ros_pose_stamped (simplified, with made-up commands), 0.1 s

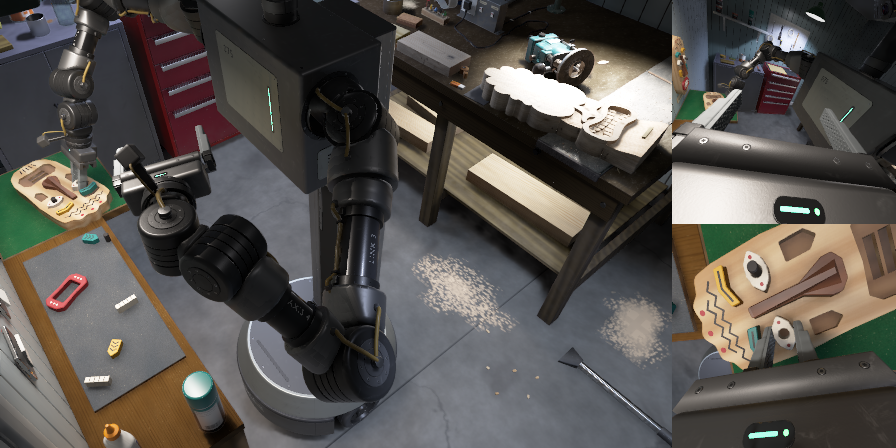R 439 -512 46, 34 5 -94, 12 -99 -1, 27. L 358 133 549, -35 -94 -7, -93 34 12, 110. Base. Camera 535 790 1056, -42 -53 -74, -79 61 0
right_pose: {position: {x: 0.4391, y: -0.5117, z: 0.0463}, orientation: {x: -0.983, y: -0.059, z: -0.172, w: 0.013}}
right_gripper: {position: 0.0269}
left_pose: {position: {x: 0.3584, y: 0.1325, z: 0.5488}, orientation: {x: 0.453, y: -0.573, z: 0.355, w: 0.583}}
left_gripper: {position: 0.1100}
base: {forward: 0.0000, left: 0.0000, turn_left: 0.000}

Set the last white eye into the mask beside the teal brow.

right_pose: {position: {x: 0.4368, y: -0.5148, z: 0.0432}, orientation: {x: -0.983, y: -0.057, z: -0.172, w: 0.011}}
right_gripper: {position: 0.0000}
left_pose: {position: {x: 0.3594, y: 0.1309, z: 0.5486}, orientation: {x: 0.454, y: -0.573, z: 0.354, w: 0.583}}
base: {forward: 0.0001, left: 0.0000, turn_left: 0.000}
